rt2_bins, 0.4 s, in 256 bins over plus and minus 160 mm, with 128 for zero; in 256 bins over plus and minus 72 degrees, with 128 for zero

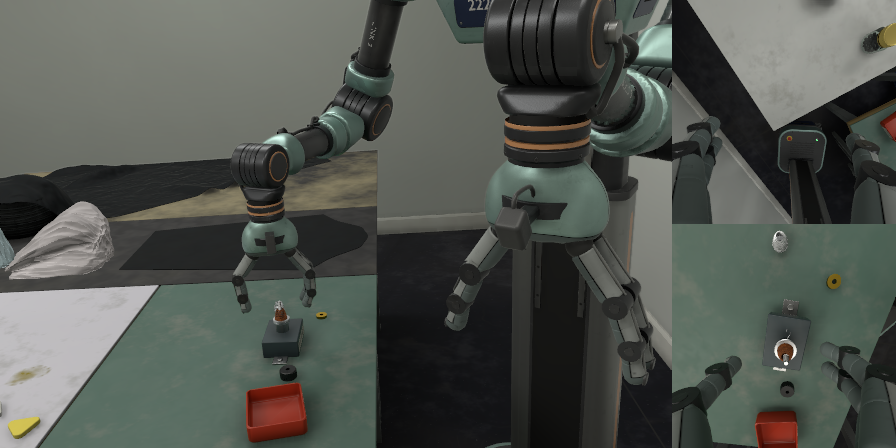R 348 -344 89, 0 0 -100, -71 71 0, 83, tips 0 -54 146, 12 45 147, -12 48 147. L 592 189 289, 0 0 -100, 0 -100 0, 126, tips 0 75 145, 12 -74 147, -12 -74 147. Camera 1042 343 557, -74 -58 -33, -59 80 -8

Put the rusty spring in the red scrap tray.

0 128 128 124 128 128 128 146 128 136 128 128 117 128 128 117 128 128 128 128 128 128 128 0 128 128 128 128 128 128 128 128 128
